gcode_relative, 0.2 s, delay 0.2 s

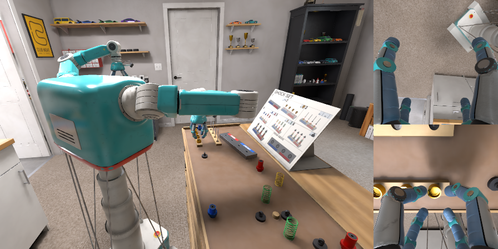R 379 -258 930, 0 0 -100, -99 10 0, 40, tips 0 -27 123, 27 0 123, 0 27 123, -27 0 123. L 368 328 1179, -1 0 -100, 0 -100 0, 126, tips 0 73 123, 73 0 123, 0 -73 123, -73 0 123. Base. Camera -343 -677 1327, 77 52 -37, 55 -83 -4

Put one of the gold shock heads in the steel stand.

T1 G91 G1 X1.3 Y0.8 Z-16.4 A0.0 B0.0 C0.0 S40.7
